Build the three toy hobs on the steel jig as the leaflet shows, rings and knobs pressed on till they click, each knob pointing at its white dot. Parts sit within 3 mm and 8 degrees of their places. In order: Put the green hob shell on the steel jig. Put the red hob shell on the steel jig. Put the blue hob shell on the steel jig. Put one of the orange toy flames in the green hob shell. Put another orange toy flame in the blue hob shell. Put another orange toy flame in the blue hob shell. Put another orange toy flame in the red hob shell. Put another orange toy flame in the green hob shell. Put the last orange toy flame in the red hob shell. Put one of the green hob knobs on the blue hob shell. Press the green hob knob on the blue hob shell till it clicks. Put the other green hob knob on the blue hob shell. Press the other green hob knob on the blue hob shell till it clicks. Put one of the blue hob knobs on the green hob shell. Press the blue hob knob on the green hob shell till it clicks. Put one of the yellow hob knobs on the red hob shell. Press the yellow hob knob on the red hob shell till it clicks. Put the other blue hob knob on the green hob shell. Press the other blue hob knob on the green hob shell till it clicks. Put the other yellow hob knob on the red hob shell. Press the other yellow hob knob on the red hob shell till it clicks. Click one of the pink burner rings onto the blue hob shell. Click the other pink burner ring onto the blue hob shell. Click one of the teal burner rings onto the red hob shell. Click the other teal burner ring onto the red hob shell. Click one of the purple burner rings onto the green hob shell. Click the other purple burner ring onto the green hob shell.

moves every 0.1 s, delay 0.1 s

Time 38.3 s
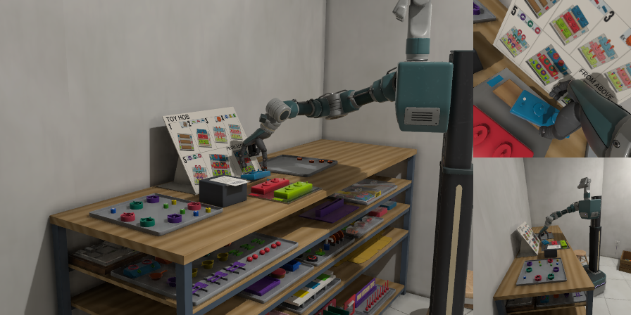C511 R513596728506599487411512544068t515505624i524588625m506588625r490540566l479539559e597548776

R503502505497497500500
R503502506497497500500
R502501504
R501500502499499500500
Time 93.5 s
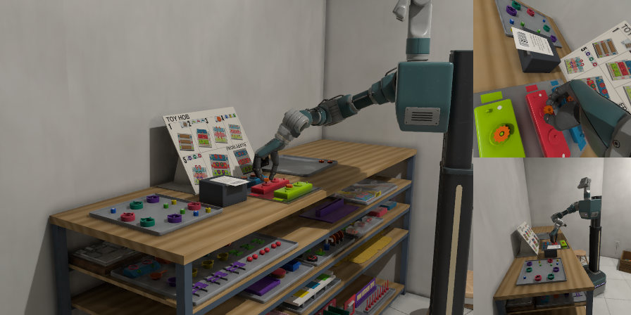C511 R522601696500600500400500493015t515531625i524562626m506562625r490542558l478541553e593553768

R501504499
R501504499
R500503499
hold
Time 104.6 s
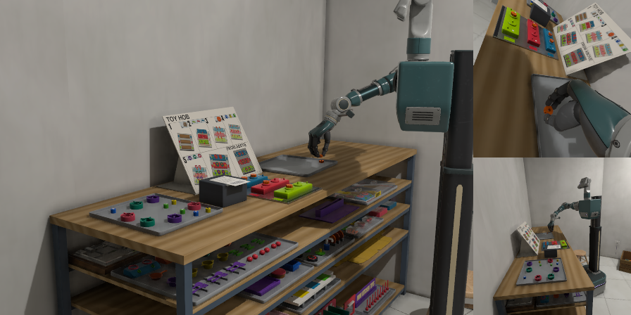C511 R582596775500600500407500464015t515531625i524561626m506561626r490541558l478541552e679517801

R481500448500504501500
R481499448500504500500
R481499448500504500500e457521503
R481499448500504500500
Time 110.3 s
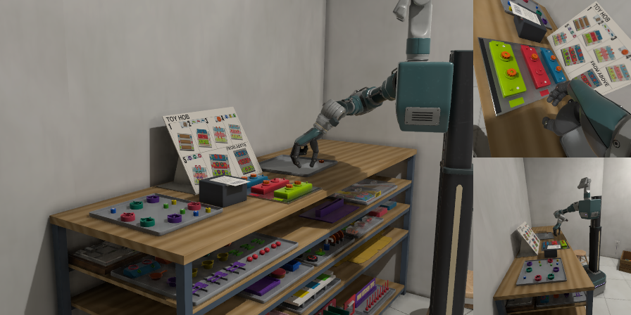C511 R561596728500600500400500496032t515523624i524570625m506570625r490540566l479539559e630546797

R518500551
R517500552500502500500
R518500552
R518499552500502500500
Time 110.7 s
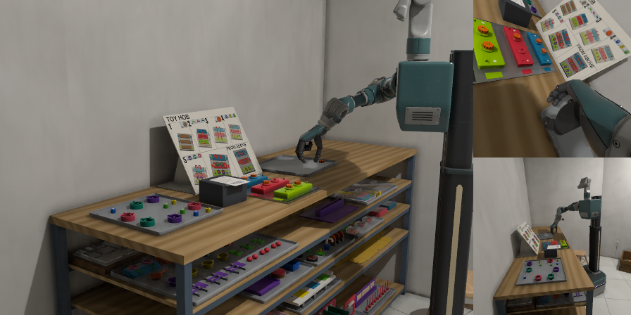C511 R569596751500600500400500499031t515524624i524570625m506570625r490540566l479539559e654533803

R518499551
R518500552500502500500
R518500552
R518499552500502500500
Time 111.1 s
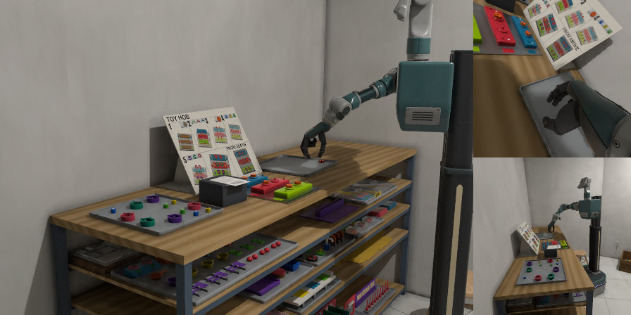C511 R576596774500600500400500501031t515524624i524570625m506570625r490540566l479539559e672522802

R518499551
R518500551501502500500
R517500551e516492494
R517500551500501500500
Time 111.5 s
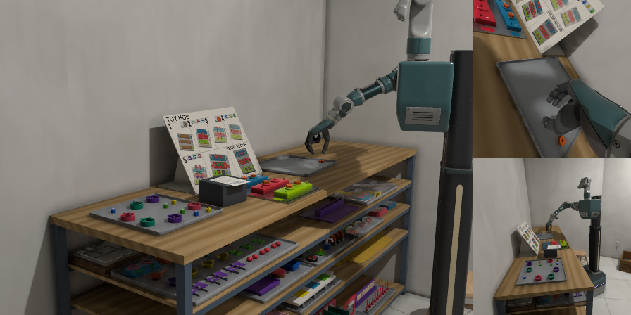C511 R584596797500600500400500504031t515524624i524570625m506570625r490540566l479539559e682514799

R517505548500501500500
R515512542
R510520527501501500500
R505522513
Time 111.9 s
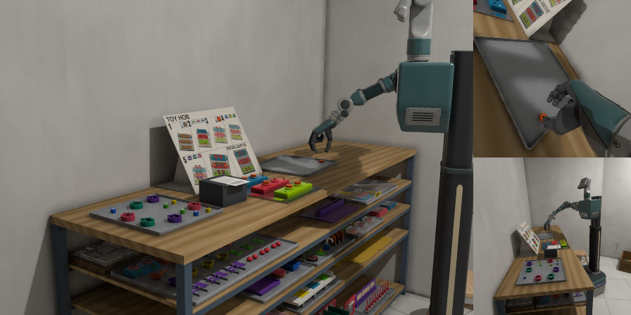C511 R590600817500600500400500505031t515524624i524570625m506570625r490540566l479539559e685513798

R502515503
hold
hold
hold
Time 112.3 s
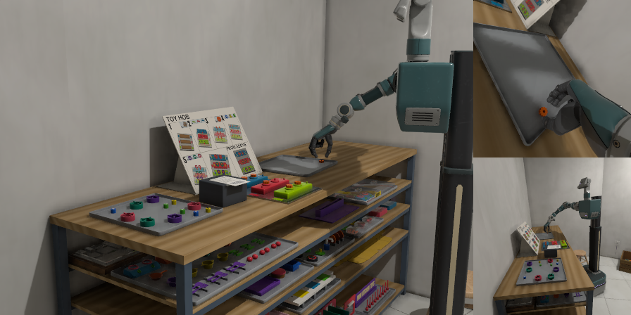C511 R591605819500600500400500505031t515524624i524570625m506570625r490540566l479539559e683515799

hold
hold
R500499497
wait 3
R500505498
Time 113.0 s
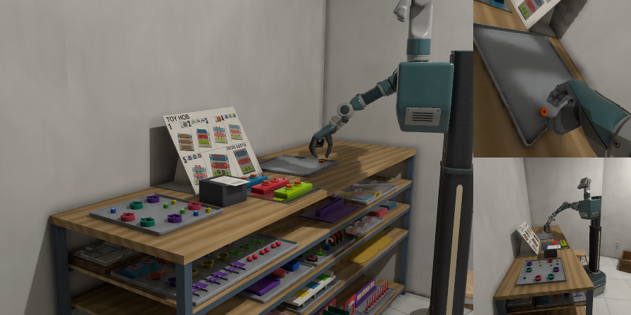C511 R591605818500600500400500505031t515524624i524570625m506570625r490540566l479539559e683515799

R501510498
R501512498
R500510498
R500506498
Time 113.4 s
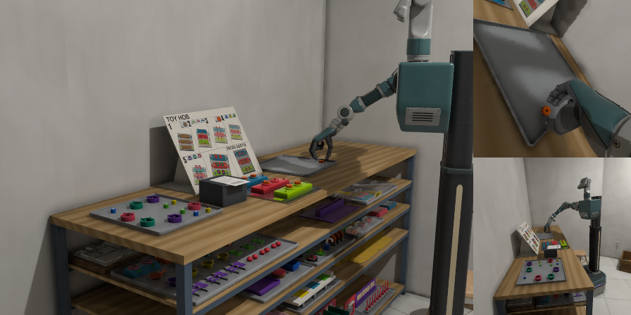C511 R591609818500600500400500505031t515524624i524570625m506570625r490540566l479539559e682516800

hold
hold
Rt500502500i499498500m500497500
Rt500504500i499495500m500495500
Rm500495500
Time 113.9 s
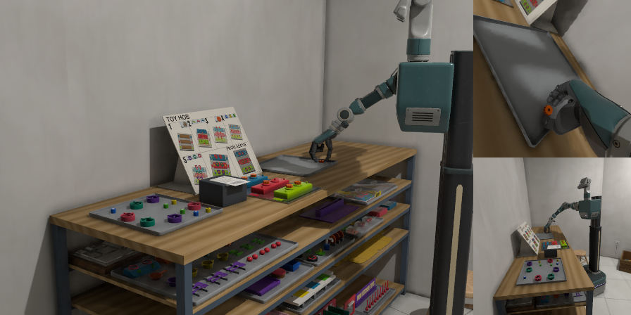C511 R591610818500600500400500505029t515525624i524569625m506569626r490540566l479539559e681517800

Rt500503500i500496500m500495500
Rt500503500i500496500m500495500
Rt500503500i500496500m500494500
Rt500503500i500495500m500494500
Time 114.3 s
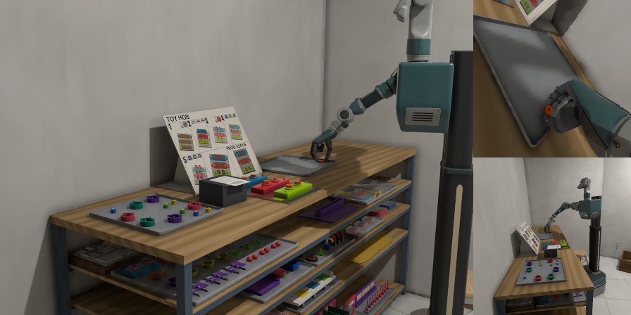C511 R591610818500600500400500505019t515529624i523563625m506562626r490540566l479539559e681517800

Rt499500500i501500500m500499499
Rt500505498i500499499m500498498r500500499
Rt500508498i499498499m500498498r500500497l500500497
R500498498t500506498m500498499
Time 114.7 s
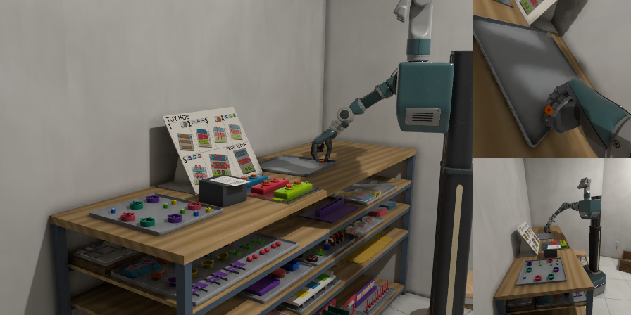C511 R591610818500600500400500505017t515530624i524562625m506560625r490540565l479539559e681517800

R500486498t500504500r500500497
R499474496r500500497l500501498
R494467488500499500500t500504499r500501498
R488467477499498500500r500501498l500501498
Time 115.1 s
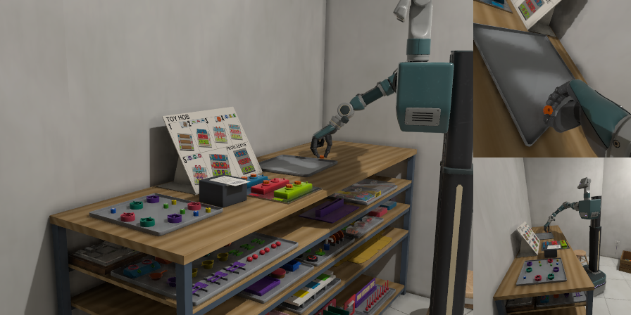C511 R591604818500600501400500505017t515530625i523562625m506560625r490540561l478540555e683515799

R481478465500498500500
R477491456500498500500
R474499451500497500500
R474500451500497500500
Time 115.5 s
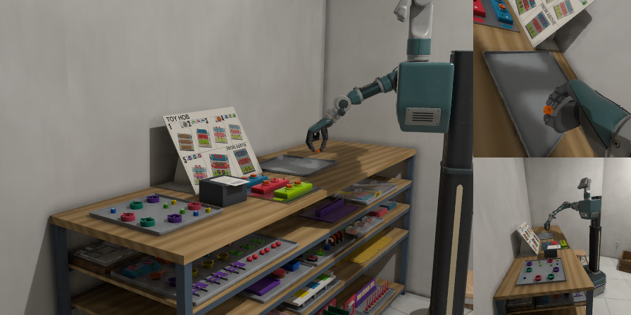C511 R583596802500600500400500502016t515530624i523562625m506560625r490541560l478541554e683514799

R474500451500497500500
R474500450
R474499450500498500500
R475499451500497500500e467519505
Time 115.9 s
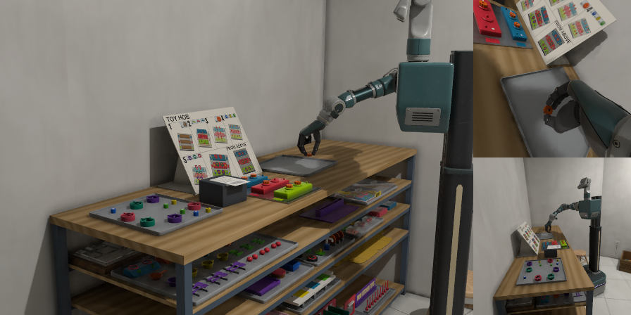C511 R571596782500600500400500498016t515530624i523562625m506560625r490541560l478541554e673522802

R475499451500497500500e462518503
R474499451500497500500
R475500451500497500500
R475500451500498501500
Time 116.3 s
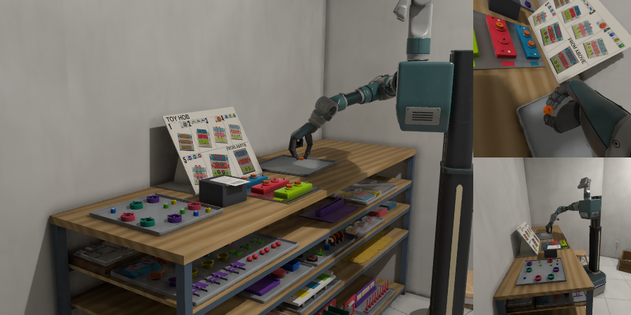C511 R560596761500600500400500494016t515530624i523562625m506560625r490541560l478541554e657531804

R475500451500498501500
R475499451500497500500e452519488
R474499452500497500500e452517485
R474499451500497500500e452517481
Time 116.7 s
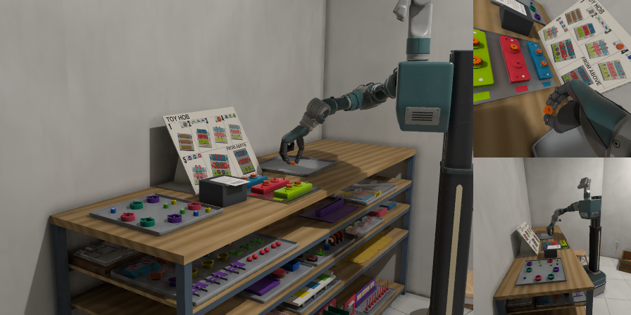C511 R549596741500600500400500490016t515530624i523562625m506560625r490541560l478541554e637540800

R475500451e453517477
R475500451500498501500e455515474
R476501453500497501500e458512472
R477503456500497501500e462509472
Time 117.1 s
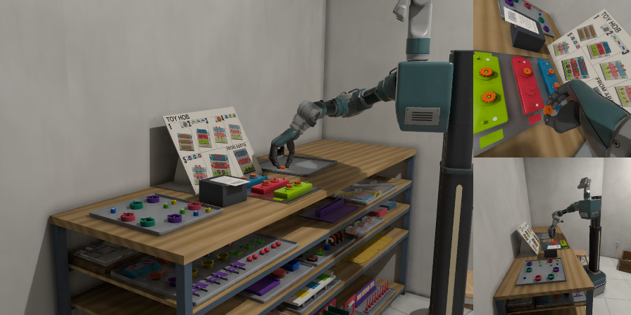C511 R537596720500600500401500487016t515530624i523562625m506560625r490541560l478541554e616547790

R483507466e473510476
R490511478500499500500
R496509490t500505499i500498499m500498500r500501499
hold
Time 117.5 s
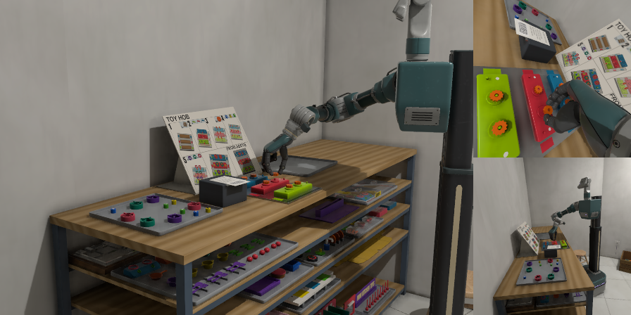C511 R531600708500600500401500484016t515530624i523562625m506560625r490541560l478541554e604552780

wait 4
R501500499
hold
R501500500
hold
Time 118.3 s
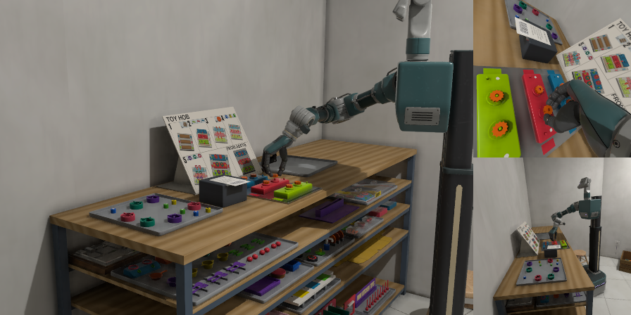C511 R531600708500600500401500484016t515530624i524562625m507560626r490542559l478541554e604552780

R501500499
hold
hold
R501500499501498500500
R501501499501497500500
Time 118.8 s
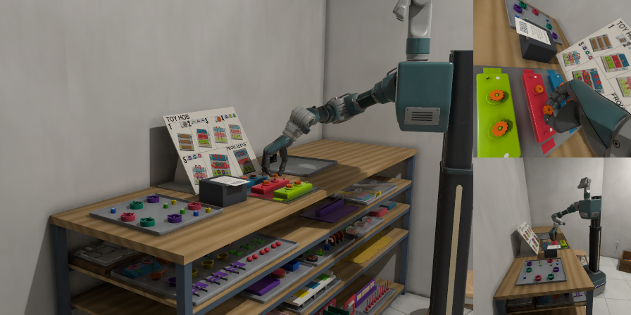C511 R531600708500600500401500484016t515530624i524562625m507560626r490542559l478541554e604552780

R500502499500498500500
R500503499
R501504499
R501504499
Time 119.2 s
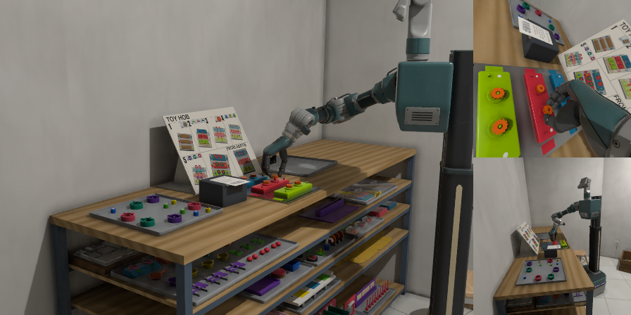C511 R531602708500600500402500482016t515530624i524562625m507560626r490542559l478541554e604552780

R501505499
R501505499
hold
hold
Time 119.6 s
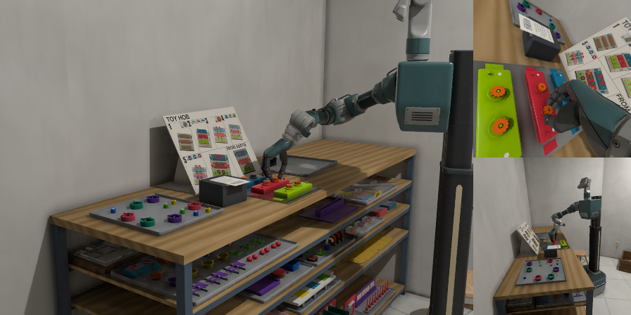C511 R531604708500600500402500482016t515530624i524562625m507560626r490542559l478541554e605553780

hold
Rt500502500i500499500
Rt500499500i500499500m500499500
Ri500501500m500501500
Rt500499500i500502500m500502500
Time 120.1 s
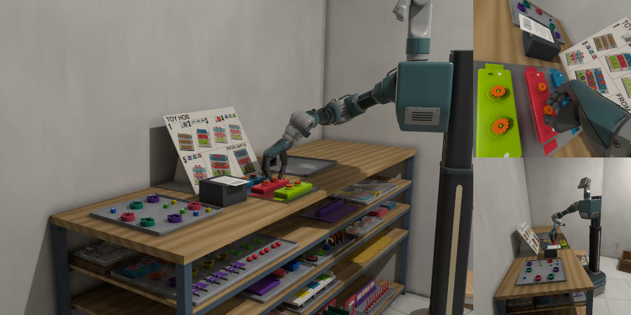C511 R531604708500600500402500482017t515529624i524563625m507560626r490542559l478541554e605554780

Rt500498500i500503500m500503500
Rt500497500i500503500m500504500
Rt500496500i500504500m500510500r500500502l500500502
Ri500504500l500499504
Rt500498500m500505500
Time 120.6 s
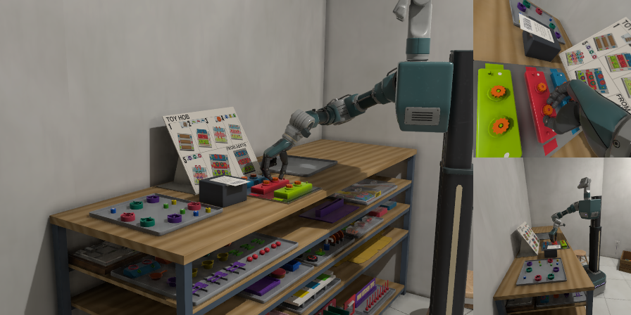C511 R531604708500600500402500482025t515526624i524567625m507566626r490542560l478541554e605554780

Rm499500500r500500502l501499503
Rm500499500
Rr500500502
Rr500500502l500500501
hold
Rr500500502
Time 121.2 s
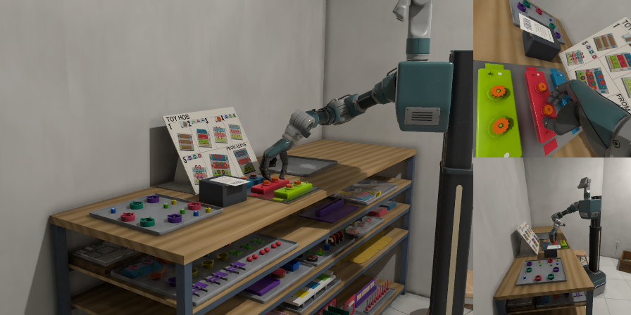C511 R531604708500600500402500482031t515524624i524569625m507570625r490541564l479539559e605554780

Rr500499501
R500493499
R500482499r500499501
R500471499
R500463498
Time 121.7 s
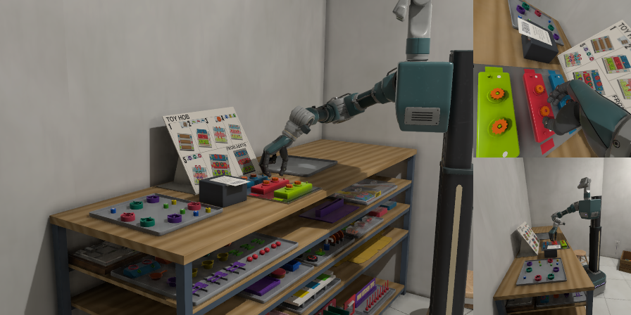C511 R531599708500600500402500482031t515524624i524569625m507570625r490540566l479539559e604552780

R501464499e494481504
R501471499
R501482499
R500492498
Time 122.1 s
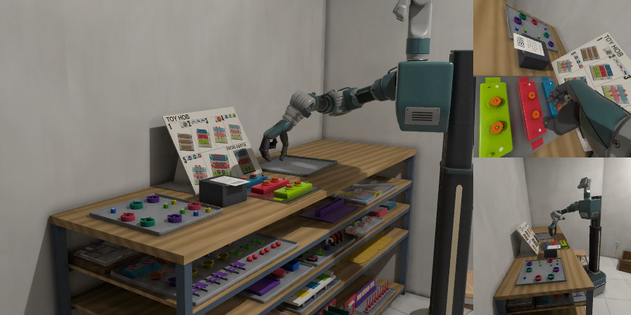C511 R531585708500600500402500482031t515524624i524569625m507570625r490540566l479539559e602545782

hold
hold
hold
B500501499
B501506498
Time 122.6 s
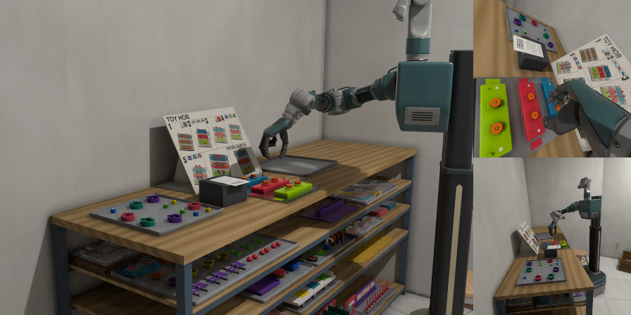C511 R531584708500600500402500482031t515524624i524569625m507570625r490540566l479539559e601544781

B502512496
B504519495
B505526493
B506533491
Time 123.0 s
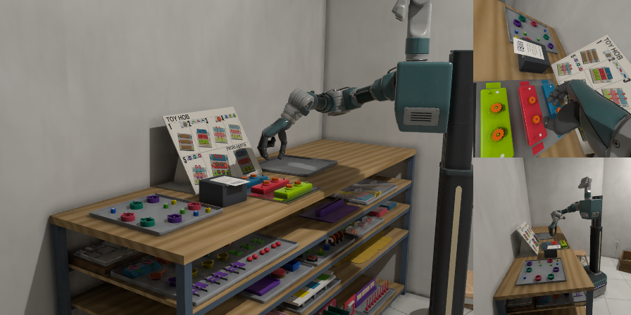C511 R529584704500600500402500483031t515524624i524569625m507570625r490540566l479539559e600545778

B507538489
R501499499 B508543487
B509548486
B510553484
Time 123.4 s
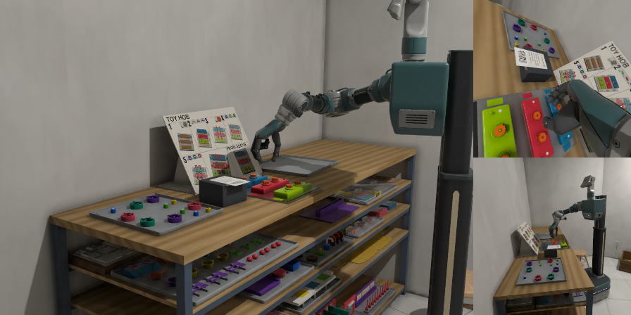C511 R522584693500600500401500486031t515524624i524569625m507570625r490540566l479539559e596545765

B511557483
B512561482
B512564482
B513567481
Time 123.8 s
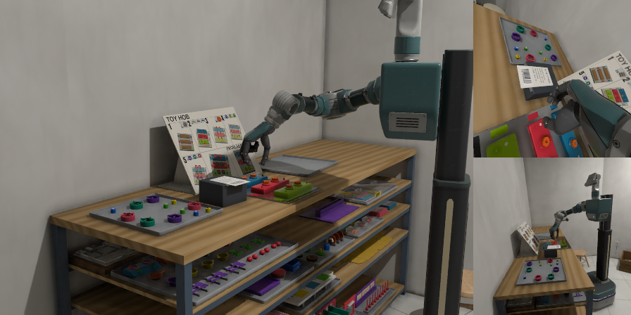C511 R511584678500600500400500491031t515524624i524569625m507570625r490540566l479539559e589544747

B513569479
B514571478
B514572479
B514573479
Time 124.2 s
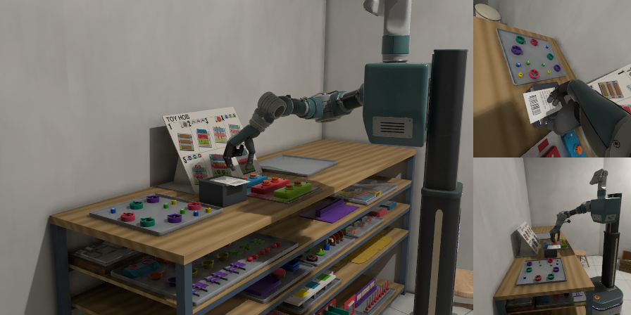C511 R497584660500600500400500498031t515524624i524569625m507570625r490540566l479539559e580544724

B514573479
B514572478
B514571479
B514569480
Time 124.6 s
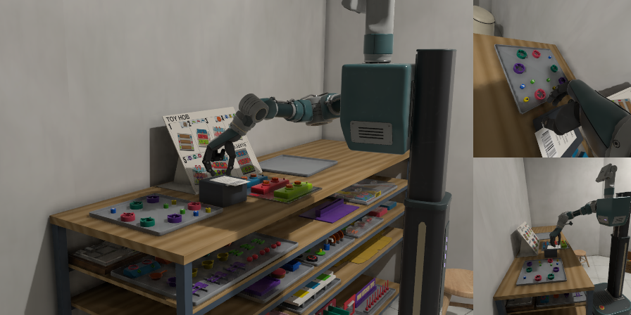C511 R481584642500600500400500504031t515524624i524569625m507570625r490540566l479539559e568544701

B513566481
B512563481
B511560482
B511556483
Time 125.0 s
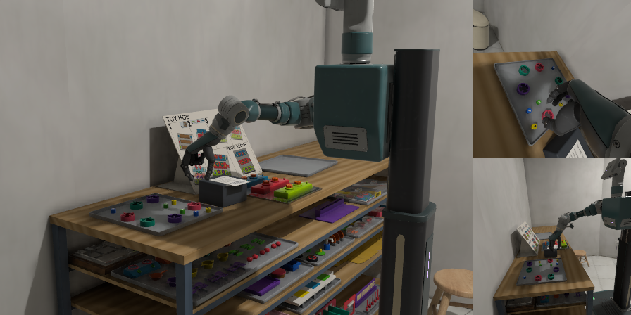C511 R466584627500600500400500510031t515524624i524569625m507570625r490540566l479539559e556544680

B510551485
B509547487
B507541488
B506536489
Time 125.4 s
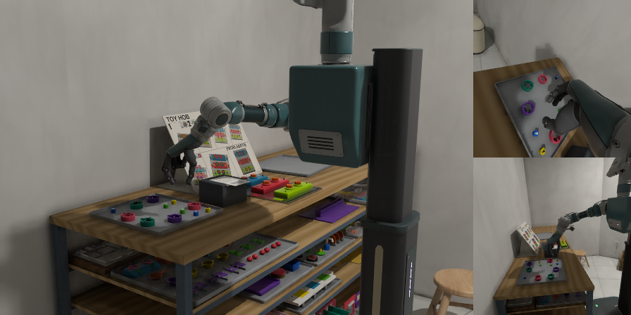C511 R454584616500600500401500514031t515524624i524569625m507570625r490540566l479539559e545544665

B505530491
B504524493
B503517495
B502510497
